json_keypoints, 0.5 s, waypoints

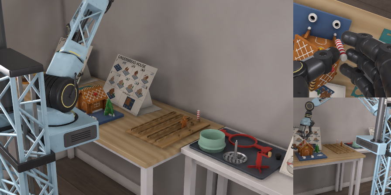R 447 612 224, -6 14 -99, -33 93 15, 7, tips 0 -15 175, 30 7 177, 0 15 179, -30 7 177. Camera -539 -1314 908, 58 73 -35, 79 -62 1
{"arm": {"points": [453.5, 595.4, 342.5, 451.4, 599.4, 221.8, 442.5, 624.7, 225.9], "thumb": [0.0, -15.3, 175.4], "index": [30.3, 7.0, 176.9], "middle": [0.0, 15.1, 179.1], "ring": [-30.3, 6.7, 176.9]}}

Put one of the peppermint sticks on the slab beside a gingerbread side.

{"arm": {"points": [444.8, 604.3, 255.8, 442.1, 612.4, 135.7, 435.4, 630.9, 138.7], "thumb": [0.0, -9.3, 173.2], "index": [30.3, 7.5, 176.9], "middle": [0.0, 5.4, 175.3], "ring": [-30.3, 7.2, 176.9]}}
